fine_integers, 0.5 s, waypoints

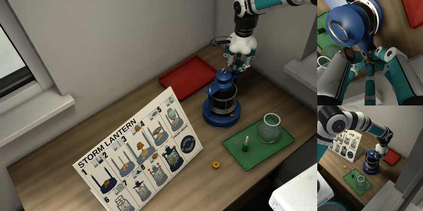R 618 -50 238, -1 7 -100, 21 -98 -7, 14, tips 0 -15 147, 14 -5 146, 9 12 147, -9 12 147, -14 -5 146. Base. Camera 9 518 1065, 58 -22 -78, -49 -87 -12
61789,-5048,23769,-30564,-3253,48,1401,0,-1472,14666,1406,-490,14628,881,1230,14675,-887,1231,14652,-1446,-485,14635,0,0,0

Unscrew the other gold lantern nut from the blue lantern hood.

61798,-5001,23591,-28256,12334,518,1395,0,-1533,14651,1346,-495,14636,947,1247,14680,-883,1213,14651,-1455,-497,14634,0,0,0
